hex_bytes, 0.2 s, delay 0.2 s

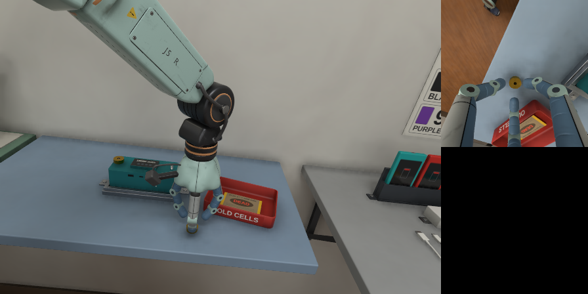R -9 385 447, 0 100 0, 2 0 100, 36, tips 0 -26 147, 22 13 147, -23 13 147. Camera 1275, 5 44 90, 99 -12 0

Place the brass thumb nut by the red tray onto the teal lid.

80580481A800800800BE8800800800800800800800800800
